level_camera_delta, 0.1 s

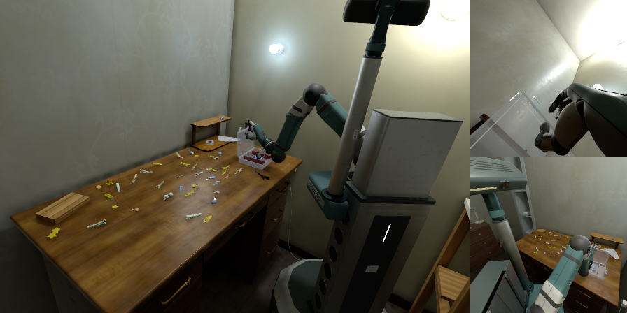R 88 426 1330, -73 14 66, -12 -99 8, 14, tips 17 27 106, 17 67 108, 6 43 74. Base. Camera 1342, 3 41 91, 100 -8 0

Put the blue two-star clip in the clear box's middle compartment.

R511499494499501498501t500500500i500499500m500500500
